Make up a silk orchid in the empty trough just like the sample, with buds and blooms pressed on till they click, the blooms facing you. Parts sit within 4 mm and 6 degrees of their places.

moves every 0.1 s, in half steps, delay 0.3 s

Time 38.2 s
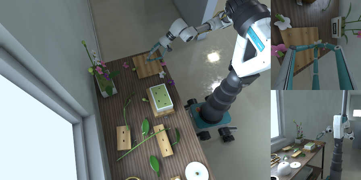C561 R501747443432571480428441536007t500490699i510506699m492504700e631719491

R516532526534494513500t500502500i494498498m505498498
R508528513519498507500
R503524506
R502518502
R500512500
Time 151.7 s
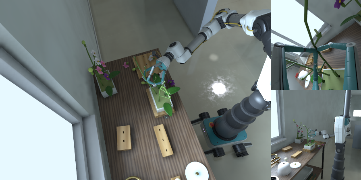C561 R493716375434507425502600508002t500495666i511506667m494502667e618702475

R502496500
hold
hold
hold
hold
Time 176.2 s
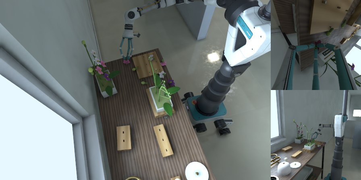C561 R458760457485568429488427433009t500490699i510505700m491506700e558688523

Rt500495500i505503500m495503500
Rt500495500
hold
Ri501501500
R505488507
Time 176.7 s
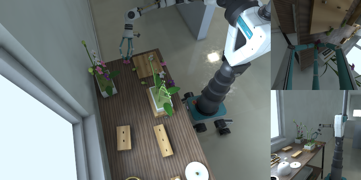C561 R458760457485568429488427433017t500485699i513507700m487508700e558688523

R509472523
R512456539
R513450547e512466525
R512452545e509468521
R511462535e506476515
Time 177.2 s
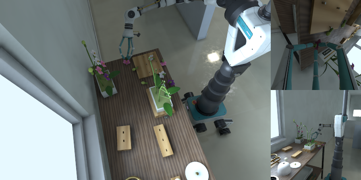C561 R458759459485568429488427433024t500482699i516509700m484509700e559687524

R507472523e503486508
Re498494502
hold
hold
hold
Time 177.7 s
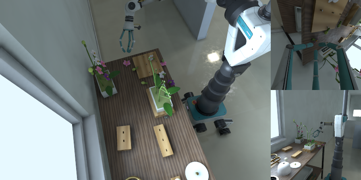C561 R460751467485568429488427433024t500482699i516509700m484509700e562681528

R499500480522500495500t500494501i505503500m495503500
R496502460543502488500t500488501i510506500m490506500
R492502443561504485500t500484501i514508500m486508500
R489502439566504485500t500487500i512507500m488507500
R487502439568506484500
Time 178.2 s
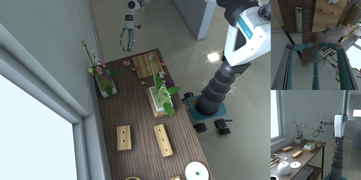C561 R460750468485570430487429431026t500481699i517509700m483510700e561680529

R486504441566506485500
R486504445563506487500
R489504451555506490500
R493502463543504492500
R496500472532502496500
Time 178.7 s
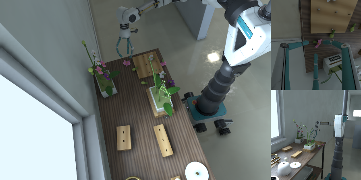C561 R459754458495595469479468408061t500463700i532518700m468518700e547682518

R500498486520502497500
R501498494
hold
hold
hold
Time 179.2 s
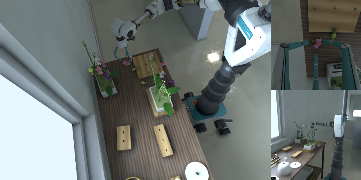C561 R457755453500600499475499403062t500463700i532518700m468519700e535685504

hold
hold
hold
hold
hold
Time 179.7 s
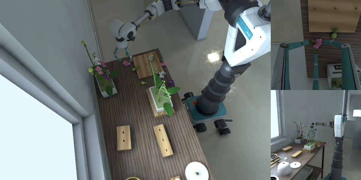C561 R457755453500600500475500403062t500463700i532518700m468519700e534685503

R505510493500488500500
R508524489500478500500
R508536489500478500500
R507540491500486500500
R505538493
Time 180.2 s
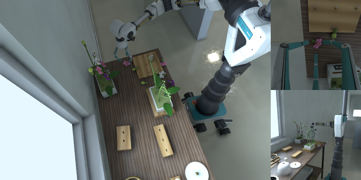C561 R457755453500600500477500403062t500463700i532518700m468519700e534685503

R503534493
R503524493500498500500
R503516495
R502508498
hold
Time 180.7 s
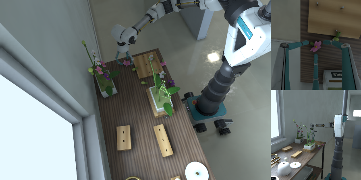C561 R458764451500600500486500401062t500463700i532518700m468519700e535688502

hold
Rt500503500i497499500m503498500
Rt500506500i495498500m505497500
Ri495497500
Rt500506500i495497500m505497500
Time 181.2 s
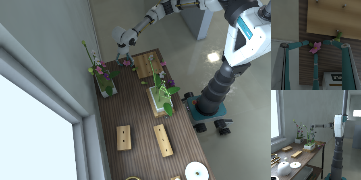C561 R458766451500600500487500401062t500463700i532518700m468519700e535689501

Rt500506500i495497500m505497500
Rt500502499i498499499m502499499
Rt500502499i497498499m503498499
hold
hold
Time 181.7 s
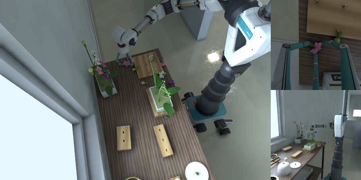C561 R458766451500600500487500401050t500469700i527516700m473516700e535689501

hold
R504494497
R504478497
R502458498
R502442500
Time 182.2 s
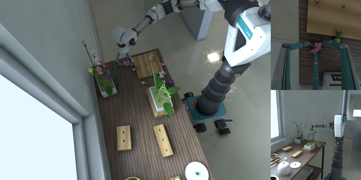C561 R458766451500600500487500401049t500469700i527516700m473516700e535689501

R502440498
R502448498
R502460498
R504476497
hold
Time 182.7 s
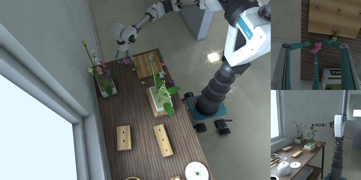C561 R458759451500600500487500401049t500469700i527516700m473515700e534686502

hold
R502496500
hold
R502496500
R490500499500480500500
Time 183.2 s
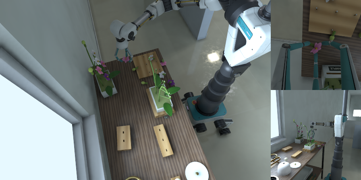C561 R458754451500600500487500401049t500469700i527516700m473515700e534685503

R469508498500440502500
R453514497498408502500
R445520496501390504500
R447520497501394504500e471484468
R455522498501406504500
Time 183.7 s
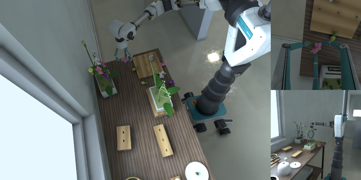C561 R456754451500600500499500400049t500469700i527516700m473515700e533684502

R466522501501428504500
R478526499500452502500
R488524500500472502500
R496522499
R502518498
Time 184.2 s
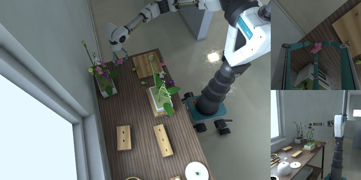C561 R445760451499600499564500423049t500469700i527516700m473515700e527682495

R502514498
hold
hold
hold
hold
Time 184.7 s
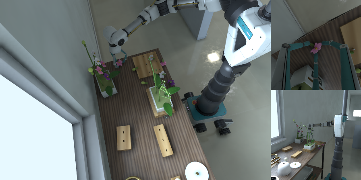C561 R443765451499600499573500432049t500469700i527516700m473515700e526683493

Rt500501500i499499500m501499500
Rt500499500i500500501m500500501
Ri501501500m499501500
Rt500498500i502501500m498501500
Rt500498500i502501499m498501499
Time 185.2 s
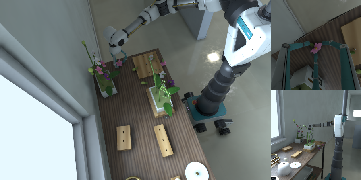C561 R443765451499600499573500432049t500469700i527516700m473515700e526683493

Rt500496500i503502500m497502500
Rt500496500i503502500m497502500
Ri502501500
hold
hold
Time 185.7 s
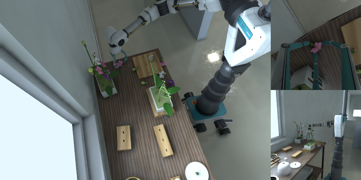C561 R443765451499600499573500432055t500466700i529517700m471517700e526683493

R506484497
R509462493
R511442490
R511430490
R511434490
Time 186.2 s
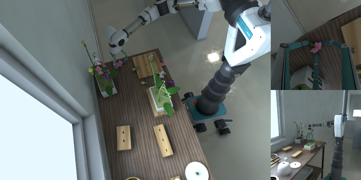C561 R443765451499600499573500432060t500464700i531518700m469518700e527683493

R509446493
R507462493
R505478495
hold
hold
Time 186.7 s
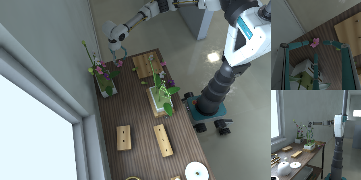C561 R445753449498600499573501432060t500464700i531518700m469518700e526680496

hold
R509504493514500514500t500498500i502501500m499501500
R516508486529500530500
R525514478538498541500t500499500
R525512476543498544500
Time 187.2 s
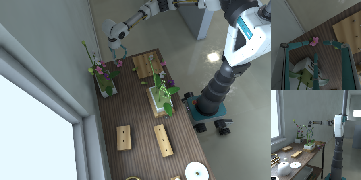C561 R445750449499600499573500432060t500464700i531518700m469518700e526679496

R523516477540498543500
R521516477538498539500
R518512481531500532500
R514508486524500525500
hold
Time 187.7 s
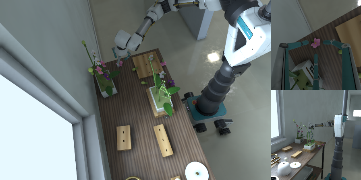C561 R447753447473593524569536437063t500462700i533519700m468519700e529683497

hold
hold
hold
hold
hold
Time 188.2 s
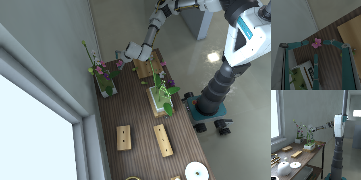C561 R448754446459583537562556444063t500462700i533519700m468519700e529688494

hold
hold
hold
R495510505
R488524512
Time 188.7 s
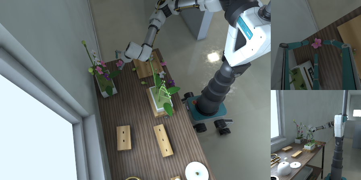C561 R448754446459583537562556444063t500462700i533519700m468519700e529688494

R484532516
R482532517
R486528514
R488524512
R491518507
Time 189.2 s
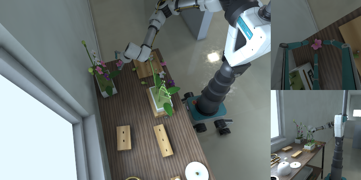C561 R447758447459583538562556444063t500462700i533519700m468519700e530689494

R495512505
hold
hold
hold
Rt500503500i498498500m503498500
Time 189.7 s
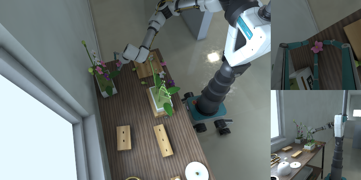C561 R444763450459583538562556444063t500462700i533519700m468519700e530690493

Rt500505500i496497500m505497500
Rt500505500i496497500
Rt500505500i495498500m505497500
Rt500505500i495498500m505497500
Rt500505500i499500500m501500500
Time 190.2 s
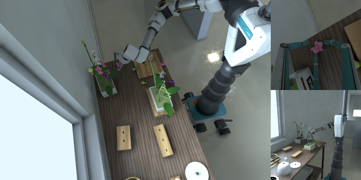C561 R443764450459583537562556444058t500465700i531518700m470518700e530690493

Rt500505500
Rt500505500m500501499
Rt500505500
Rt500501500i495498499m505497499
R502494498t500500499i495497499
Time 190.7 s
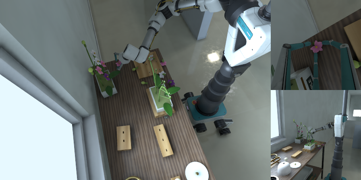C561 R443764450459583537562556444050t500473700i529516700m472516700e530690493

R506472497e495484507
R507446495t500502499i496498499m504499499
R507434493
R507440495t500502500
R505460495
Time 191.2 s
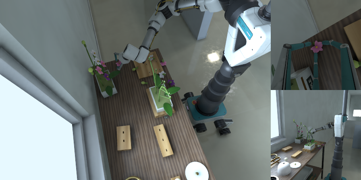C561 R444763450459583537562556444048t500473699i529516700m473515700e530689494

hold
hold
hold
hold
R514484500478520517500
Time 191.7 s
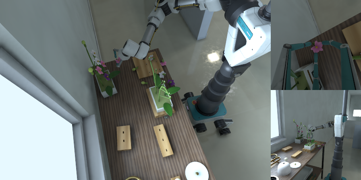C561 R444753449459583537562556444047t500474699i529516700m473515699e529685495

R528468496456542532500
R540450486439560541500
R544436470431566542500
R542432458431566540500
R540432454434562536500
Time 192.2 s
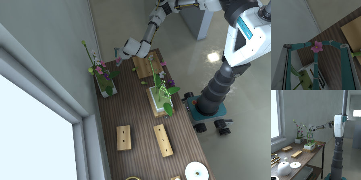C561 R446751449456583533551554433047t500474699i529516700m473516699e532686499

R535444461447552526500
R526458472460538518500
R514474484477522509500
R507488491
hold
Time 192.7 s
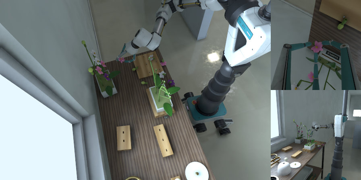C561 R453738440444581516502521402047t500474699i529516699m473516699e540691506

hold
hold
B499499500
B493500500
B482500500
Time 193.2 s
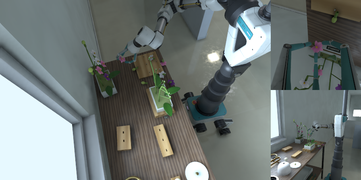C561 R455735438442580514491510401047t500474699i528516699m474516699e541693506

B468501500
B457501501
B448501501
B441500500
Rm502498500 B438501500
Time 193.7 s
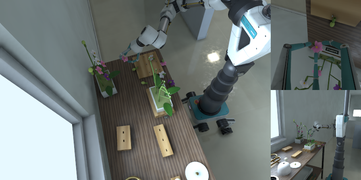C561 R462735440442581514491511401047t500474699i528516699m474516699e549693507

R504496499 B438501500
B441501500
Ri498498499 B447501500
B457501500
B468500500
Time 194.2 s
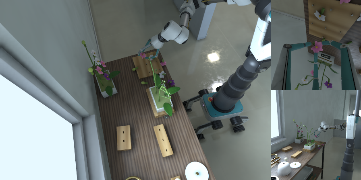C561 R494735445442580513492510401047t500474699i528516699m473515700e580693512

B480500500
hold
hold
hold
hold
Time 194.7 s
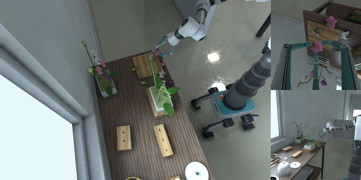C561 R515735448442580513492510401047t500474699i528516699m473515700e601693516

hold
hold
hold
R514478458475520508500
R527458417450542515500
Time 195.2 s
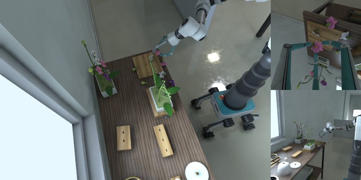C561 R515735448442580513492510401047t500474699i528516699m473515700e601693516

R534444386432556520500
R535442378426560521500
R531444374426558517500
R528446373425556515500
R524448369429554510500
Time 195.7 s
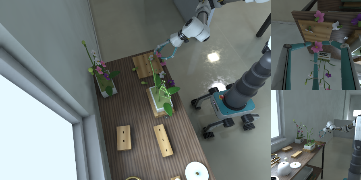C561 R518729435438578505470482406047t500474699i528516699m473515700e600702507

R520448370430550508500
R516452372434546505500e501548377
R513460381438542505500e508540384
R514474397448534503500e515534403
R511488418458528502500e520530425
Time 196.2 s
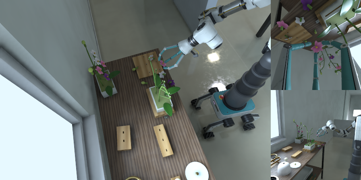C561 R522718409431572493444441442047t500474699i529516699m473515700e600714486

R508502444470518502500
R505512467482510501500
R504516483
R503514493
hold
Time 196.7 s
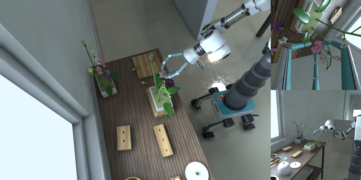C561 R524713389427567485436426482047t500474699i529516699m473515700e602721466

hold
hold
Ri497498500m503500499
hold
hold
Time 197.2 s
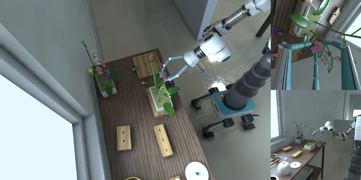C561 R524716387427566483436425486047t500474699i529516699m473515700e604723465

hold
hold
hold
hold
Ri497499500m502498500
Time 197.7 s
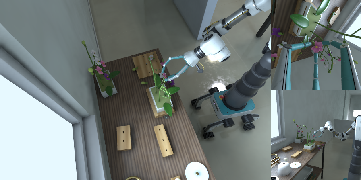C561 R524716387427566483436425486047t500474699i529516699m474516699e604723465

R501500496
R499502494500500502500
R497504492
hold
hold
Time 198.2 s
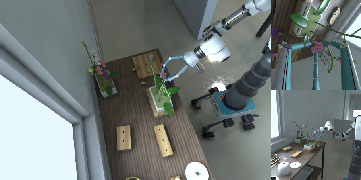C561 R524716387427566483436425486047t500474699i529516700m473515700e604723465

hold
hold
hold
R502498498500498500500
R500498498
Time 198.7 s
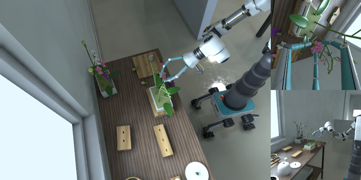C561 R523717386426566483436424486047t500474699i529516700m473515700e604723465

R498500498
hold
R500500500
R500502500
R500502500
